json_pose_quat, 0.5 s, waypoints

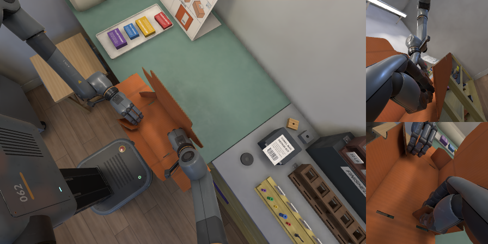R 444 -108 817, 6 -1 -100, 16 99 0, 0, tips 17 37 123, 24 50 124, 6 49 123, -13 48 120. L 349 63 813, 18 -68 -71, -18 69 -71, 0, tips 16 -40 120, 24 -49 124, 6 -49 124, -13 -51 121. Base. Camera 377 -180 1595, 18 16 -97, 82 -56 6
{"right": {"position": [0.444, -0.108, 0.817], "rotation": [0.032, 0.082, 0.996, -0.004], "gripper": 0.000, "thumb": [0.017, 0.037, 0.123], "index": [0.024, 0.050, 0.124], "middle": [0.006, 0.049, 0.123], "ring": [-0.013, 0.048, 0.120]}, "left": {"position": [0.349, 0.063, 0.813], "rotation": [0.051, -0.118, 0.917, -0.378], "gripper": 0.000, "thumb": [0.016, -0.040, 0.120], "index": [0.024, -0.049, 0.124], "middle": [0.006, -0.049, 0.124], "ring": [-0.013, -0.051, 0.121]}, "base": [0.000, 0.000, 0.000]}

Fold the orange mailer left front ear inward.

{"right": {"position": [0.443, -0.111, 0.802], "rotation": [0.026, 0.081, 0.996, -0.006], "thumb": [0.021, 0.065, 0.110], "index": [0.023, 0.034, 0.116], "middle": [0.006, 0.043, 0.120], "ring": [-0.013, 0.047, 0.119]}, "left": {"position": [0.360, 0.138, 0.815], "rotation": [0.038, -0.109, 0.926, -0.360], "thumb": [0.016, -0.044, 0.119], "index": [0.024, -0.047, 0.123], "ring": [-0.013, -0.052, 0.120]}}
